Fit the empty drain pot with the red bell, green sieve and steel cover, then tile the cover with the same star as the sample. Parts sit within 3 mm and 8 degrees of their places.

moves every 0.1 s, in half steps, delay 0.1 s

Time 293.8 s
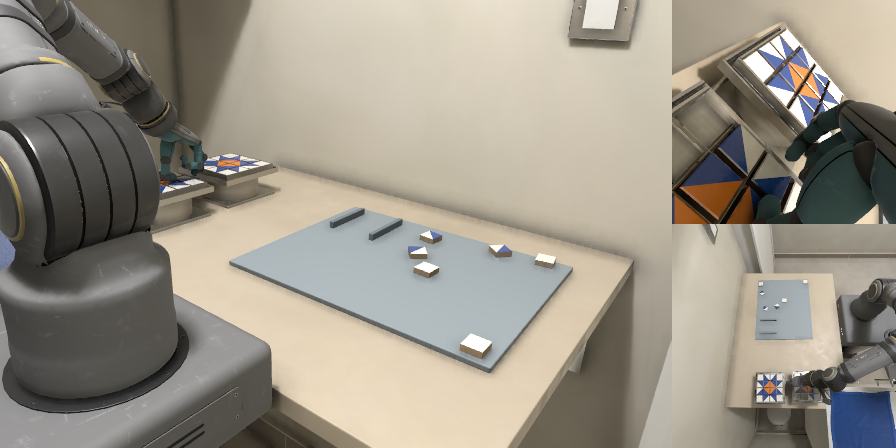C522 R430571481500600500561500579020t514517591i514562591m505536559e411492387

hold
hold
R506490498
R516480496t500499500i500501501
R539478490500502500500
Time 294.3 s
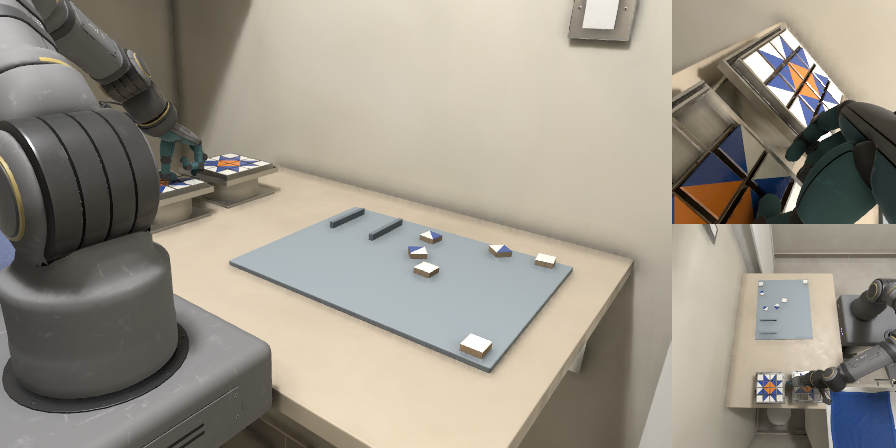C522 R430571481500600500561500579019t514517591i514562591m505536562e411491387

R567480483i500501500
R597486477500504500500t500499500
R616490471500504500500
R629494467500504500500
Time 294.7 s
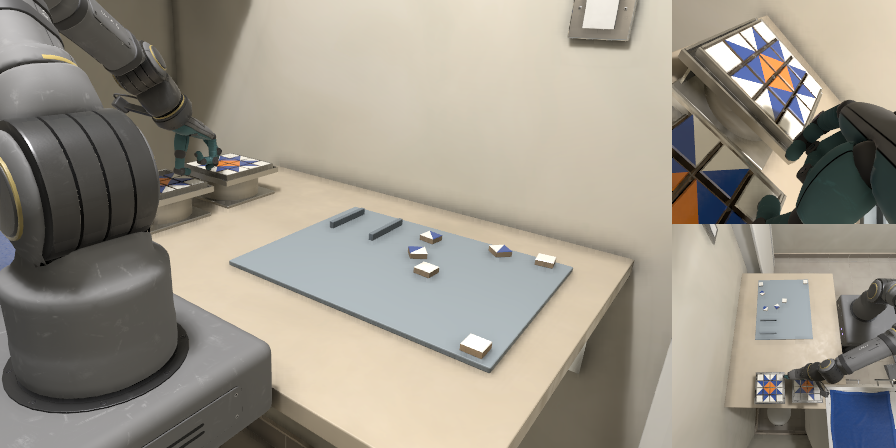C522 R439568479500600500562500578021t514517591i514563591m505536562e415487386

R632498464500504500500
R635500465500506500500
R635500465500506500500
R635502465500506500500
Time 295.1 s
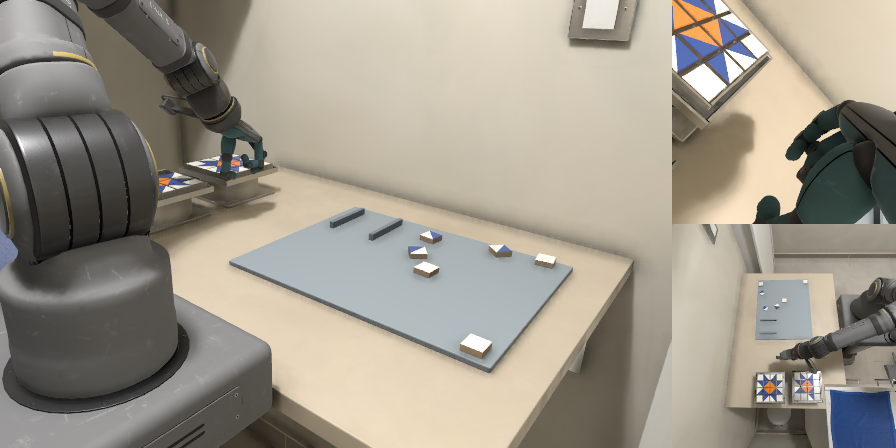C522 R461567473500600500564500577021t514516591i514563591m505536562e425482386

R635504465
R635506465500504500500
R637506464500506500500
R635508465500506500500
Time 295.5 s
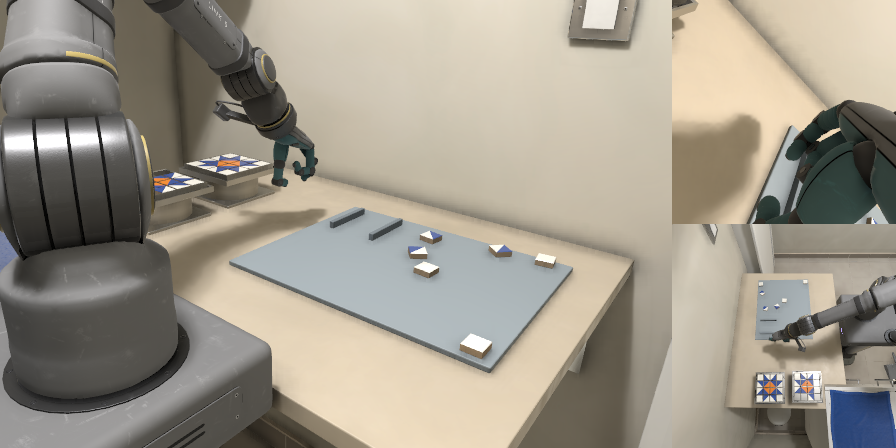C522 R483568467500600500566500575021t514516591i514563591m505536562e437479387

R635508465500506500500
R635510465500506500500
R635512465
R634518463500504500500
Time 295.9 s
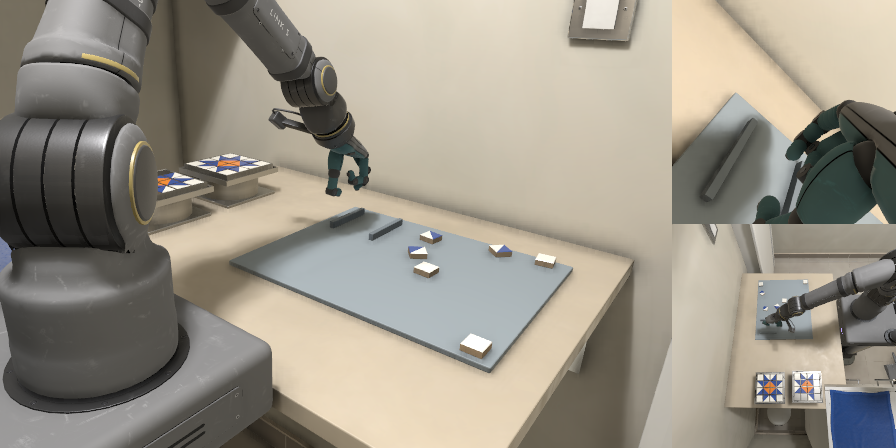C522 R506569461500600500569500573021t514516591i514563591m505536562e451478387

R630520465500506500500
R620524467
R603526472502504499500
R576528479
